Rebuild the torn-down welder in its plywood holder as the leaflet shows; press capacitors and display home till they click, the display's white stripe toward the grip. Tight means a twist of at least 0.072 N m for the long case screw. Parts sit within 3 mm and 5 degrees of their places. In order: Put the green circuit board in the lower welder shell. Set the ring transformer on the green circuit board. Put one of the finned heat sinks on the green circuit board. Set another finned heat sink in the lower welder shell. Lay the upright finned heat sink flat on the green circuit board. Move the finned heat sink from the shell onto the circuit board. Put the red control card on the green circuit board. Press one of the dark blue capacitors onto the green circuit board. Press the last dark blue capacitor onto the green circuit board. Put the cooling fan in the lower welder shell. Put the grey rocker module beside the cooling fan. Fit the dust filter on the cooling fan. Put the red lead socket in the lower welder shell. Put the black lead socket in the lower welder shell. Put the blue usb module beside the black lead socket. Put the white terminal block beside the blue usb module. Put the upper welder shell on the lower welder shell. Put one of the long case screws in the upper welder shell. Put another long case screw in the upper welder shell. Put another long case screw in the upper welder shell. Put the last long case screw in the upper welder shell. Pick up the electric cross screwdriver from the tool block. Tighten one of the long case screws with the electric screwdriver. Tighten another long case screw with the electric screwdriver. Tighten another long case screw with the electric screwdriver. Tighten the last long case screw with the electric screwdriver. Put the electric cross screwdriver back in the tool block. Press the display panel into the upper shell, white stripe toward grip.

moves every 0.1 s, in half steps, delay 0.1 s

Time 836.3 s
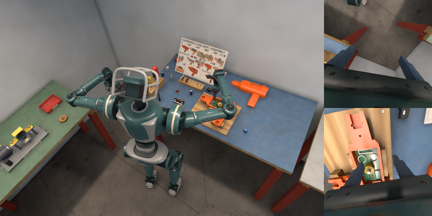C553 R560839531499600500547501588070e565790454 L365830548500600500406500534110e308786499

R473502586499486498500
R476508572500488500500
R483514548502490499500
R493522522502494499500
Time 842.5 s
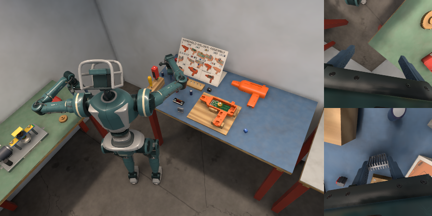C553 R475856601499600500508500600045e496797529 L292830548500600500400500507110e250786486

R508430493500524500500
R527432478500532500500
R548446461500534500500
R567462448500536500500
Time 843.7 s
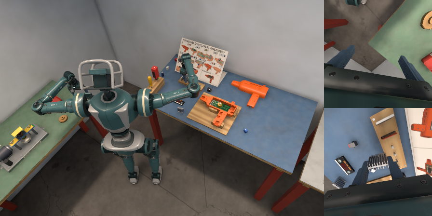C553 R510836573500600501571500570045e516787498 L292830548500600500400500507110e250786486

R576492437498538500500
R576490437498538500500
R578492435500538500500
R578492435500536498500
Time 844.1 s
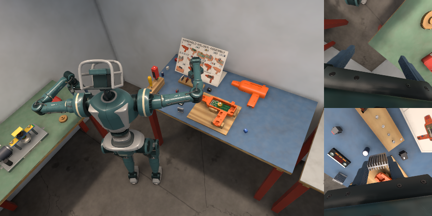C553 R526834559499600500588501547045e519783484 L292830548500600500400500507110e250786486

R576492435500536498500
R576492437500536500500
R578492435500538500500
R576492437500536500500
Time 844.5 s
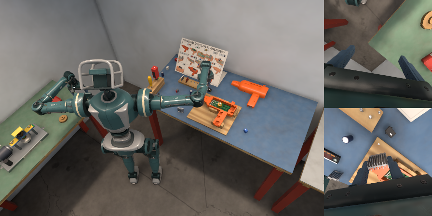C553 R541833547500600501597500525045e520780474 L292830548500600500400500507110e250786486

R576492435500538498500
R576492435500538500500
R578492435498538500500
R576494437498536500500
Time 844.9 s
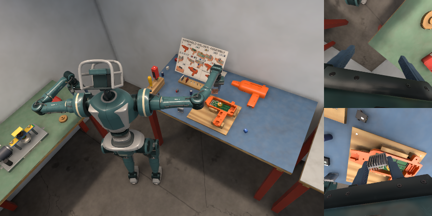C553 R559831531499600501600501493045e519777468 L292830548500600500400500507110e250786486

R574498437500536498500
R570510441500534498500
R561528448500534498500
R540552467500532498500
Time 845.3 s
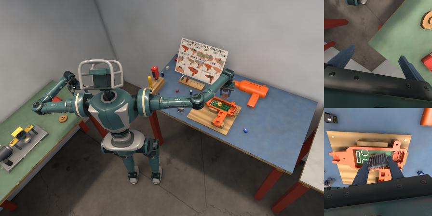C553 R575831518499600501594501467045e519777468 L292830548500600500400500507110e250786486

R517564487500528498500
R504554498498520500500
R500536500500514500500
R500518500
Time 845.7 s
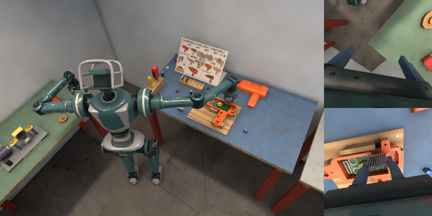C553 R581842514500600501586500449045e519779471 L292830548500600500400500507110e250786486

hold
hold
hold
hold
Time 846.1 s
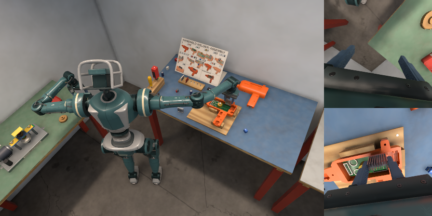C553 R581843513500600502584501445045e519779471 L292831548500600500400500507110e250786486

R494526500496500500500
R490534497494500502500
R486538497494500504500
R488538501494500504500
